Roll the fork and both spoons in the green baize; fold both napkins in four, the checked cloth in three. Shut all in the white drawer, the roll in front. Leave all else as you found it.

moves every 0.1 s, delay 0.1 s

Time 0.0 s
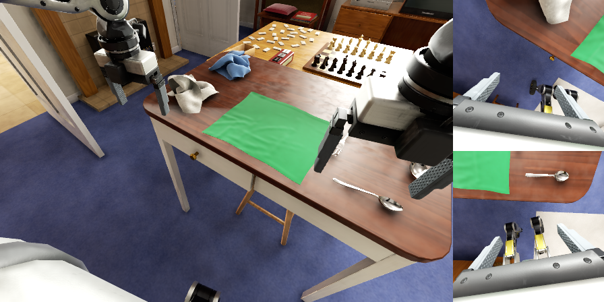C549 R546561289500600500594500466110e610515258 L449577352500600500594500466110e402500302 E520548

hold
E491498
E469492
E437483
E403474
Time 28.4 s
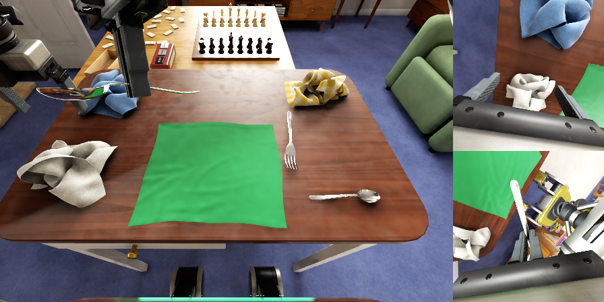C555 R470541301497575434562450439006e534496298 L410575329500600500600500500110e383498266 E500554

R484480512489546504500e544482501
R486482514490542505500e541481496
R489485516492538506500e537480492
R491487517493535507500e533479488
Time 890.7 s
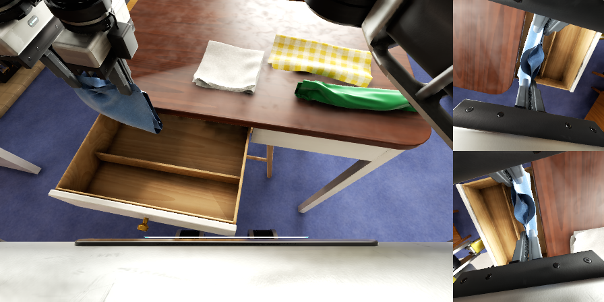C562 R453573320494600505517496598004e528519305 L429573324507600502483504402003e379537271 E500562

R502515508 L502515508
R502515507 L502515508
R501515506e500506500 L501515507
R501513506e499505500 L501513505
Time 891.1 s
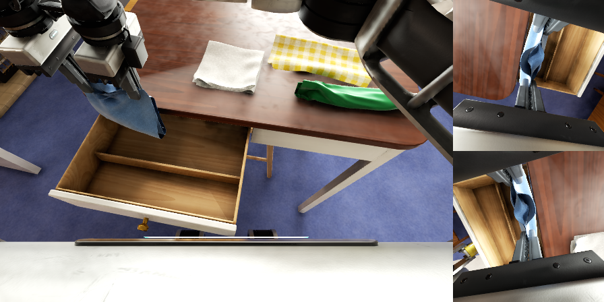C562 R454581323494600505517497598004e528524305 L430581328507600502483503402003e380541272 E500562

R501512506e498505500 L501512505
R501512505 L501512505
R501511504 L500511505
R500508503 L500508504
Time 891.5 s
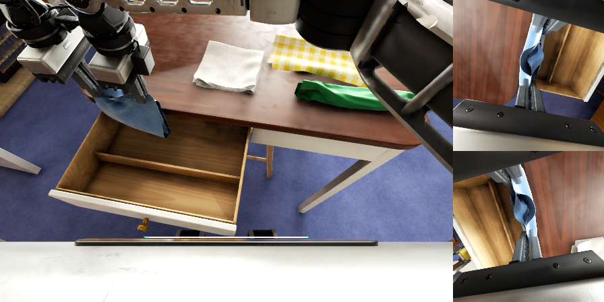C562 R454586326494600505517497598004e527525305 L430586330507600502483504402003e381542273 E500562

R500505503 L501504502
L501502501
hold
hold
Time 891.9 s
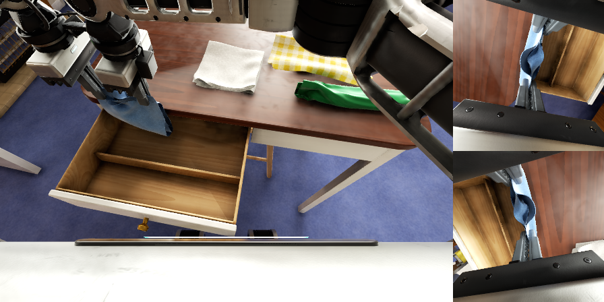C562 R455588327494600505517496598004e527527305 L430588331507600502483504402003e382543274 E500562

hold
hold
hold
hold
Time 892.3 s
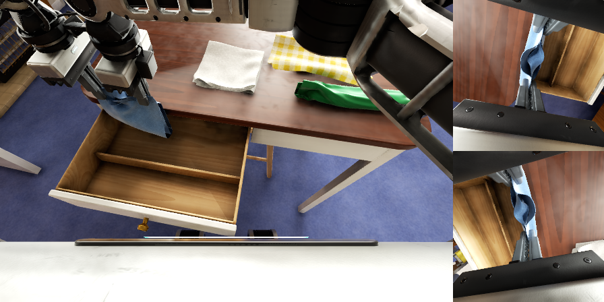C562 R455588327494600505517496598004e527527305 L430588331507600502483504402003e382543274 E500562

hold
R500502500 L500502500
R500505500 L500505500
R500509499 L500509499
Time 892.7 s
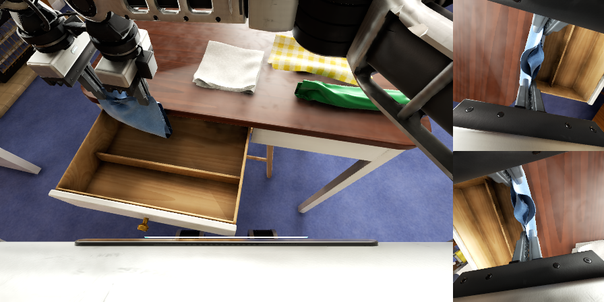C562 R455589327494600505517496598004e527528305 L430589331507600503483504402003e382543273 E500562

R500512498 L500511499
R499513497 L499513497
R499513496 L499513496
R499512494501500500500 L499513494501500500500
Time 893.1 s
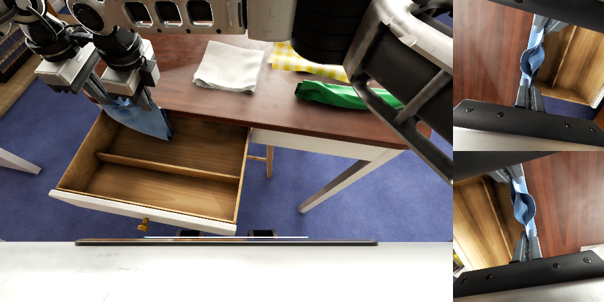C562 R454594326494600505517496598004e527530305 L430594330507600502483504402003e381545272 E500562

R499512493502500500500 L499512493502500500500
R499511492503500500500 L498511491503500499500
R498510491503500500500 L498510491503500499500
R498510490503500499500 L498510490503500499500
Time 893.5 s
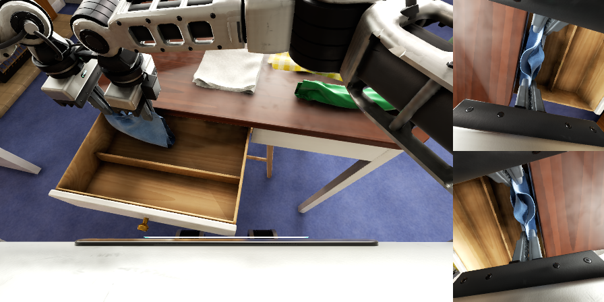C562 R454598323494600507517494598004e527532305 L430598327508600505483506402003e380545269 E500562

R498510490503500499500e496498499 L499510490503500499500
R498509490504500499500e497498499 L498509490504500499500e493495487
R499508490504500499500 L498508490504500500500
R499509490505500499500 L498508490505500499500
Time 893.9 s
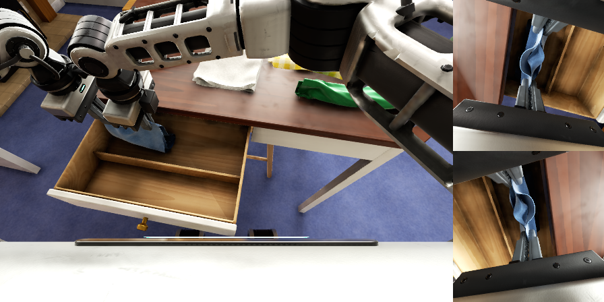C562 R453602319495599513517488598004e526531304 L429602323509599510483512402003e377544263 E500562

R498510490505500499500 L498510490505500499500
R498509490505500499500 L498509490505500499500
R498508490505500499500 L499509490505500499500
R498509490505500499500e497505497 L498509490505500499500
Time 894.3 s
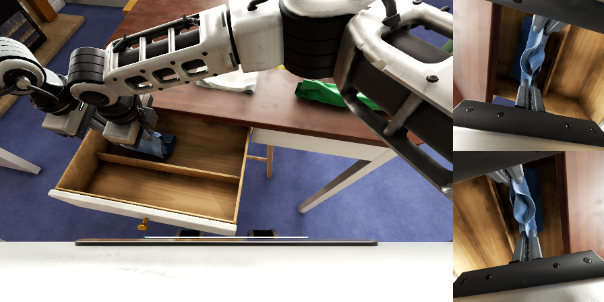C562 R452606315497598520517481597004e524533303 L428606319510598518483519403003e374542257 E500562

R498509490505500499500e496513496 L498509490505500499500
R498509490505500499500e498516496 L498508490505500499500
R498508490505500499500e496517495 L498508490505500499500
R498508490505500499500e497517495 L498508490505500499500
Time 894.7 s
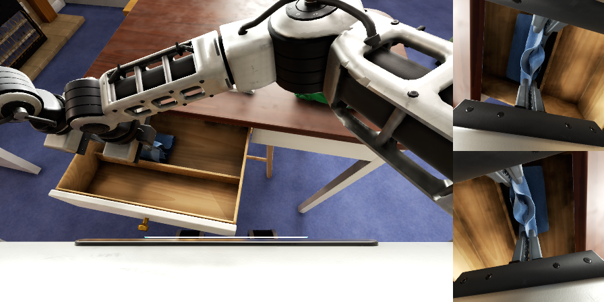C562 R452610310498596527517473595004e522538302 L427610314512596525483527405003e372539251 E500562

R498507489506500499500e497517494 L498507490505500499500
R498506489505500499500e499521493 L498506489505500499500
R498504489505500499500e499525491 L498505489505500499500
R499503492e500522492 L499503492
